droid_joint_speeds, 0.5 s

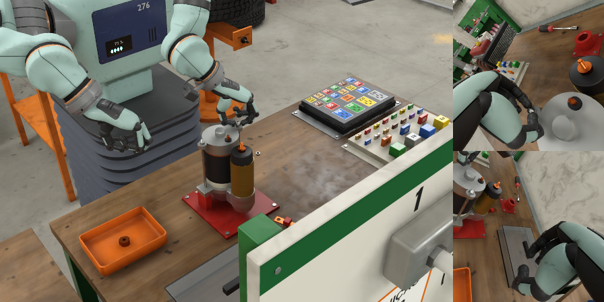R joints 128 88 -120 123 113 -41 23, 446 -221 252, 1 0 -100, 76 65 1, 6, tips 14 26 91, 15 53 92, 5 36 62. L joints 147 13 -133 106 139 -70 164, 419 45 179, 0 0 -100, -51 -86 0, 3, tips 14 -28 90, 15 -50 92, 6 -37 62. Torso joints 278. Base. Camera 1133 -520 795, -64 48 -60, 62 79 -3

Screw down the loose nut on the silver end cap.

[0.00, 0.01, 0.00, 0.00, 0.00, 0.00, -0.01, 0.93, 0.000, 0.000, 0.000, 0.000, 0.000, 0.000, 0.000, 0.000, 0.000, 0.00, 0.00, 0.00, -0.01, 0.03, -0.01, 0.00, 1.00, 0.000, -0.001, -0.003, 0.001, 0.009, -0.004, 0.000, 0.000, -0.002, 0.000, 0.000, 0.000, 0.000]
